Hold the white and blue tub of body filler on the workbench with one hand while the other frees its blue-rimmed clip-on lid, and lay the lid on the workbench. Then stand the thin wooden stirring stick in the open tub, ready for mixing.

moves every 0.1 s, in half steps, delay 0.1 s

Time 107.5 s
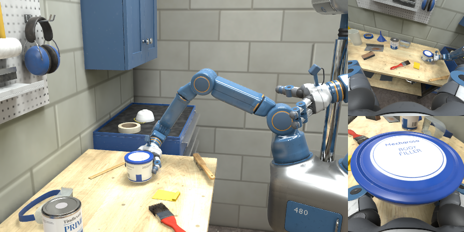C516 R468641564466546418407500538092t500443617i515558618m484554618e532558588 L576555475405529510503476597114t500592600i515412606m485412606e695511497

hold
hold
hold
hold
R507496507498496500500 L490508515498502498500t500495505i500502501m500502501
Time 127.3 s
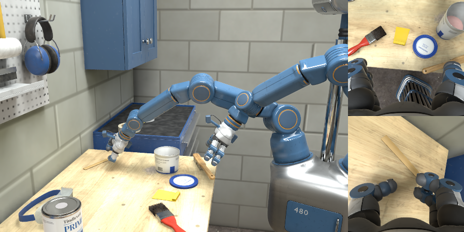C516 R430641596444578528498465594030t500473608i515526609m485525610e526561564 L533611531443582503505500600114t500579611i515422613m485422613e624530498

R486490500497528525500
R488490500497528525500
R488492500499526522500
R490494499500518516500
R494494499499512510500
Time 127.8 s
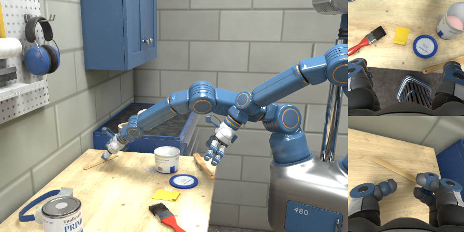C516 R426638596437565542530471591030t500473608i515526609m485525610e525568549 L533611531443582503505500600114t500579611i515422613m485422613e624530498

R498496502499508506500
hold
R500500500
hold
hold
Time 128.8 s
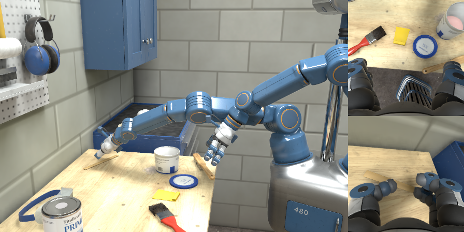C516 R418639602436561547539473588030t500473608i515526609m485525610e523577553 L533611531443582503505500600114t500579611i515422613m485422613e624530498

R473540524500502500500
R487538510
R496530502
R500520500
R500516500
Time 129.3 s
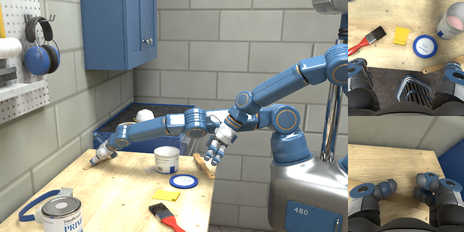C516 R413649606437562548540473588030t500473608i515526609m485525610e521596566 L533611531443582503505500600114t500579611i515422613m485422613e624530498

R500508498
hold
Rt500499501
Rt500498501
hold
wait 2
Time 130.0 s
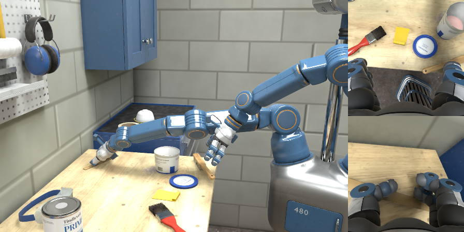C516 R413650606437561547540474588029t500474607i515526609m485525610e522598567 L533611531443582503505500600114t500579611i515422613m485422613e624530498

Re500498512
Rt500497502
R500506502
Re501500508
hold
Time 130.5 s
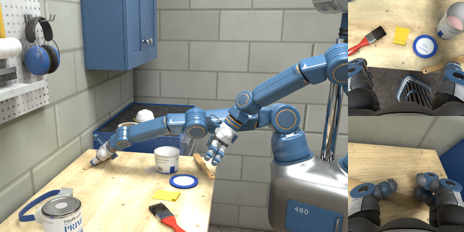C516 R413649606437562547540474588030t500473608i515526609m485525610e522597570 L533611531443582503505500600114t500579611i515422613m485422613e624530498

Rt500497501e501498512
hold
hold
Re501506508
hold
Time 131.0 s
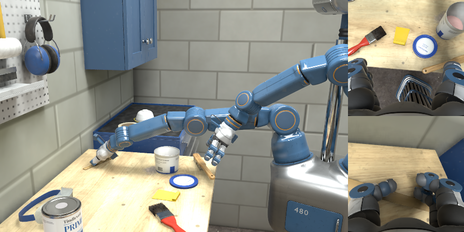C516 R413649606437562547540473588031t500473608i515526609m485525610e522596571 L533611531443582503505500600114t500579611i515422613m485422613e624530498

Re501506510
hold
Re501506510
Rt500499501
Re501508508
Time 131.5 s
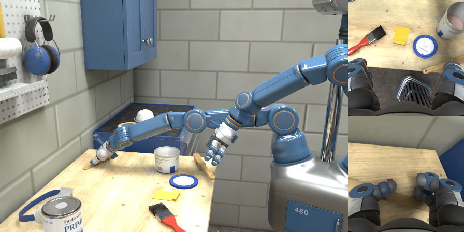C516 R413649606437562547540474588031t500472608i515526609m485525610e522596574 L533612531443582503505500600114t500579611i515422613m485422613e624530498

hold
R507506491e500482516
R520506481t500500501e501444526
R533508474e507426523
R542506468e503428512
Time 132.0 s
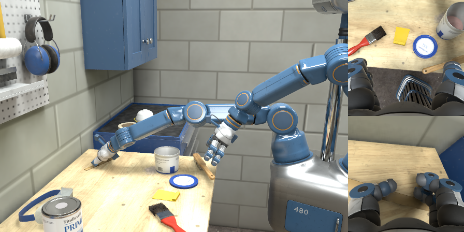C516 R416649604437561547540474588031t500473608i515526609m485525610e523591579 L533611532443582503505500600114t500579611i515422613m485422613e624530498

R544510468e508446517
R540514469e510474535
R536512469e516506561
R538510467e519526572
R540508467t500497501e520532566
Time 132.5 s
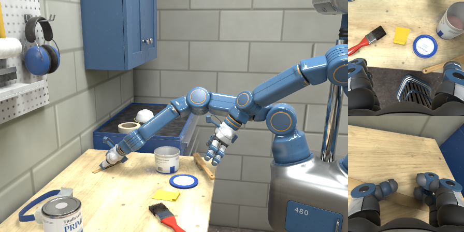C516 R427650596437561548541474588029t500474608i515526609m485525610e526579588 L533611531443582503505500600114t500579611i515422613m485422613e624530498

R540508465e519534552
R542508463e515536540
R542508463e514534532
R540504467e514532529
R531486476501496496500t500497501e513506523
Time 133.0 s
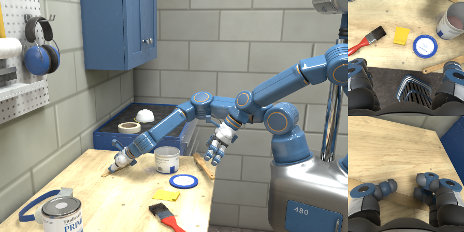C516 R438649588437561547540474588030t500473608i515526609m485525610e531587603 L533611531443582503505500600114t500579611i515422613m485422613e624530498

R518464486501494494500
R510464497501486490500t500499500
R511482505500476482500t500501499
R509494509499472476500t500502499
R509498511499472476500
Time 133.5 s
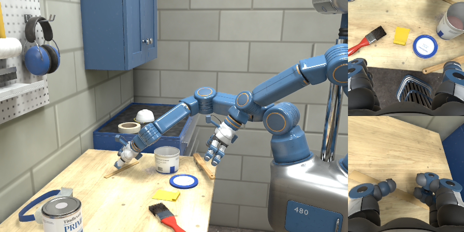C516 R443644587439569539525470592032t500471608i515526609m485525610e535583608 L533611531443582503505500600114t500579611i515422613m485422613e624530498

R509496509499472476500
R511496509499472476500
R511496511499472476500
R509498511499472476500
R509496511499472476500 L500500500
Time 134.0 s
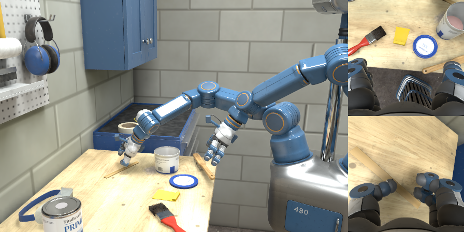C516 R445643589448582523492469595030t500473608i515526609m485525610e538577613 L533611531443582503505500600114t500579611i515422613m485422613e624530498

R509496509499472476500
R509498509499472476500
R509498509499472476500
R509498509499472478500
R509498509499472478500
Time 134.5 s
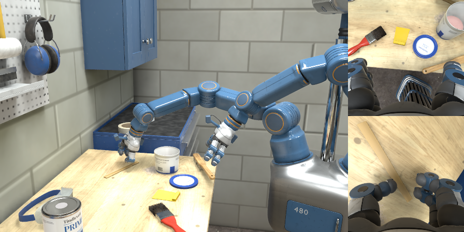C516 R448642592464593510461475589030t500473608i515526609m485525610e539577613 L533612531443582503505500600114t500579611i515422613m485422613e624530498

R509496511501472476500
R511498511501472476500
R511498509499472476500
R509498509499472476500
R507498509499472478500
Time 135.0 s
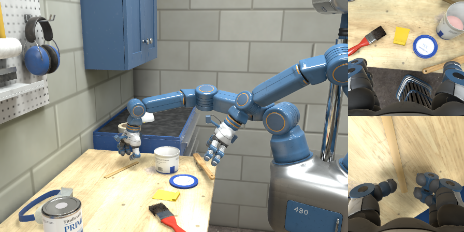C516 R450641595484599502434488574030t500473608i515526609m485525610e535580609 L533612531443582503505500600114t500579611i515422613m485422613e624530498

R509498509499474478500
R507498507500482484500
R504498503501488490500
R502500504501492494500
R502500502
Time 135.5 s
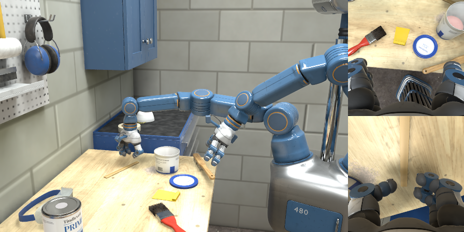C516 R452641596499600500420500561030t500473608i515526609m485525610e530583600 L533612531443582503505500600114t500579611i515422613m485422613e624530498

hold
hold
hold
R502518500500498500500
R502536500e499528504
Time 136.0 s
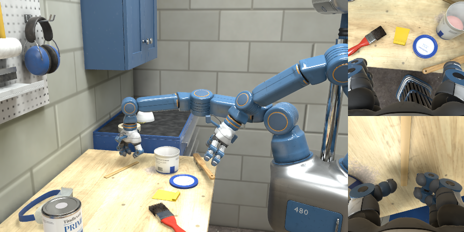C516 R452642596500600500420500560030t500473608i515526609m485525610e530583600 L533612531443582503505500600114t500579611i515422613m485422613e624530498

R502542500500498500500e500528504
R502538500
R502526500
R500520500
R500512500
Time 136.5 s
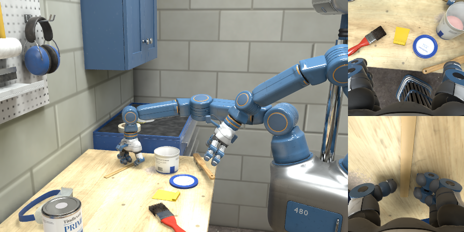C516 R453652596500600500419500559030t500473607i515526609m485525610e530589600 L533611531443582503505500600114t500579611i515422613m485422613e624530498

hold
hold
Rt500501501i500497500m500497500
Rt500504501i500495500m500495500
Ri500495500m500495500
R498506502t500504501i500495500m500494500
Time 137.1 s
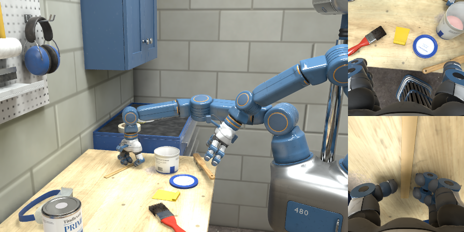C516 R453652596500600500419500559026t500475607i515523610m485523610e530589600 L533611531443582503505500600114t500579611i515422613m485422613e624530498

Rt500504501i500495500m500494500
Rt500504501i500495500m500494500
Rt500504501i500494500m500494500
Rt500504501i500494500m500494501
Rt500504501i500494501m500493502
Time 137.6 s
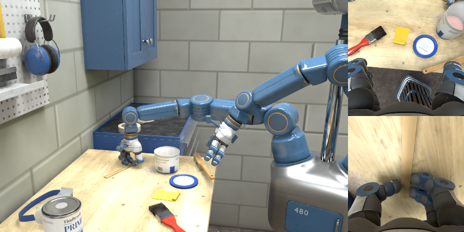C516 R453652596500600500419500559011t500482607i515516610m485515610e529589600 L533611531443582503505500600114t500579611i515422613m485422613e624530498

Rt500504501i500493502m500493501
Rt500499500i500493501m500499498
Rt500501499i500498499m500498499
Rt500503498i500498497m500497498
Rt500504498m500497499
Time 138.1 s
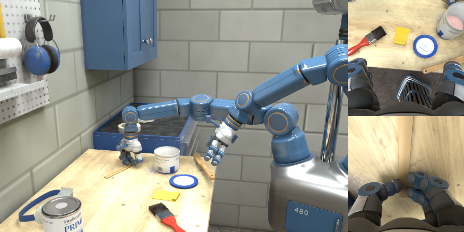C516 R453651596499600500419500559007t500482608i516512611m485512611e530589600 L533611531443582503505500600114t500579611i515422613m485422613e624530498

Ri500498497
hold
Ri500497498
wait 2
R500502500
R500494500
R500484500
R502474502m500496497
R502462500i500498499
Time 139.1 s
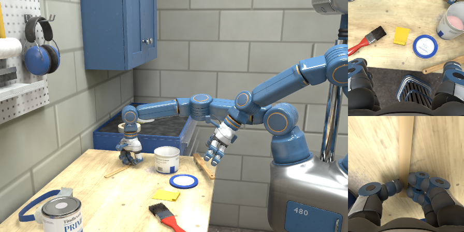C516 R453650596500600500419500559007t500483608i516512611m485511611e530588600 L533612531443582503505500600114t500579611i515422613m485422613e624530498

R504456500
R506458497
R506464499
R504480500
hold
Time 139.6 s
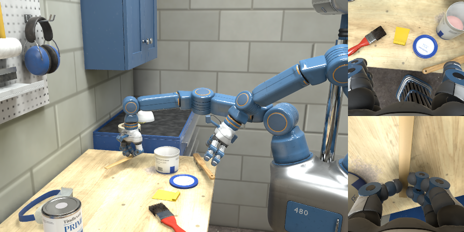C516 R454639596500600500419500559007t500482608i516512611m485511611e531581602 L533611531443582503505500600114t500579611i515422613m485422613e624530498

hold
R504482501502498498500
R511460505506496497500e504482503
R517436506510494497500e507468505
R521418505512492497500e510450503
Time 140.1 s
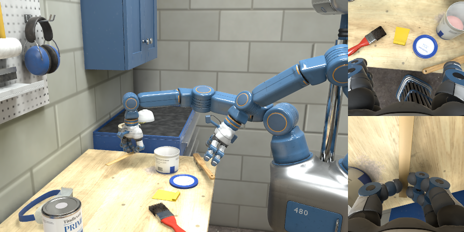C516 R455634596501600502418499558007t500482608i516512611m485511611e531579602 L533612531443582503505500600114t500579611i515422613m485422613e624530498

R523406505514490496500e512444499
R525404507515488494500
R533414510519486492500
R540428511525484491500
R544450513527482491500
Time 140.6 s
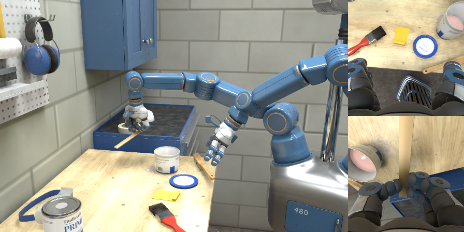C516 R463608599505598520412495547007t500482608i516512611m485511611e537561602 L533612531443582503505500600114t500579611i515422613m485422613e624530498

R546470514527480489500
R544480515527480489500e529454504
R544480513527482491500
R546480512529482490500e530450496
R546480512529482490500e531446488
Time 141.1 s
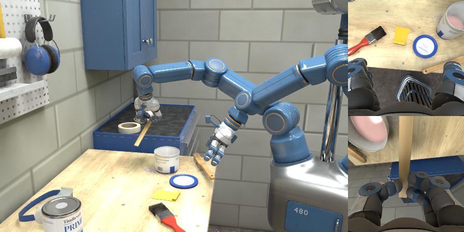C516 R474601602508590543405494530007t500482608i516512611m485511611e543550603 L533612531443582503505500600114t500579611i515422613m485422613e624530498

R544482513527482491500e533450488
R544482515527482489500
R544482513525482491500
R540484511523484491500
R529486508517488494500e524466479
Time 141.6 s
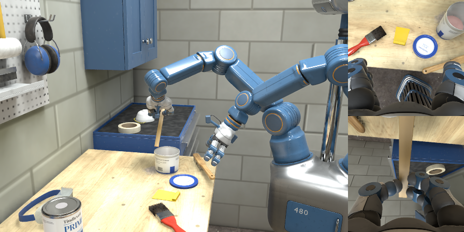C516 R488596606504573569400498509007t500482608i516512611m485511611e554535600 L533612531443582503505500600114t500579611i515422613m485422613e624530498

R519492506511492495500e517472478
R510496503506496497500
hold
R500498502
hold
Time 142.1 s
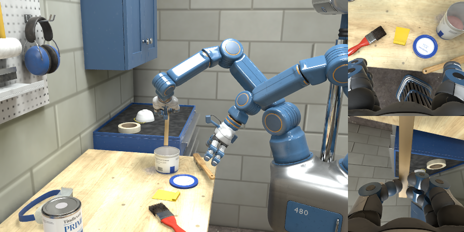C516 R491594607503567574400500503007t500482608i516512611m485511611e556531597 L533612531443582503505500600114t500579611i515422613m485422613e624530498

hold
hold
R500516496
R501536490
R500552486
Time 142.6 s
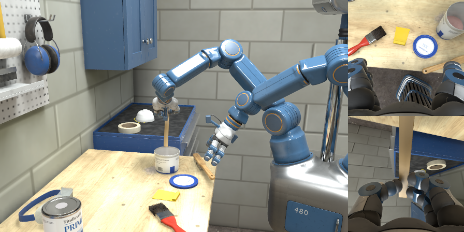C516 R491596606503567574400500504007t500482608i516512611m485511611e556532597 L533611531443582503505500600114t500579611i515422613m485422613e624530498

R500562484
R500568484e468542514
R500566482e468544514
R500556484e473536507
R500544486e478528503
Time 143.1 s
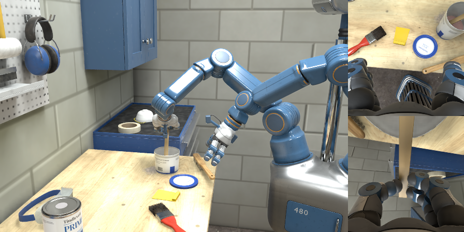C516 R491615601503567574400500504007t500482608i516512611m485511611e546543600 L533611531443582503505500600114t500579611i515422613m485422613e624530498

R501534490
R499524494
R500514498
Rt500504497i500499500m500495497
hold
